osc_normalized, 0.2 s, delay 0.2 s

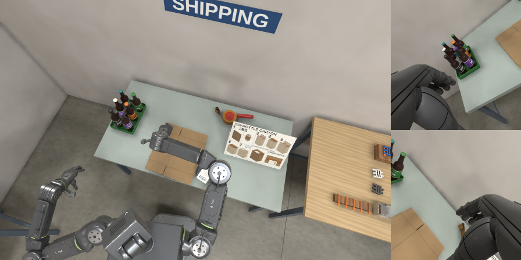R 546 29 1278, 0 0 -100, 100 0 0, 81, tips 13 -10 103, 18 89 104, 3 90 105, -11 90 102, -24 88 86. L 289 433 1206, 0 0 -100, -100 0 0, 81, tips 13 10 103, 18 -89 104, 3 -90 105, -11 -90 102, -24 -88 86. Base. Camera 120 -181 2370, 40 4 -91, 12 -99 0

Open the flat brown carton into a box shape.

[0.002, 0.001, -0.001, 0.000, 0.000, 0.000, -1.00, 0.000, 0.000, 0.000, 0.000, 0.000, 0.000, 0.000, 0.000, 0.000, 0.000, 0.000, 0.000, 0.000, 0.000, 0.000, 0.002, 0.001, -0.001, 0.000, 0.000, 0.000, -1.00, 0.000, 0.000, 0.000, 0.000, 0.000, 0.000, 0.000, 0.000, 0.000, 0.000, 0.000, 0.000, 0.000, 0.000, 0.000, 0.007, 0.050, 0.076]
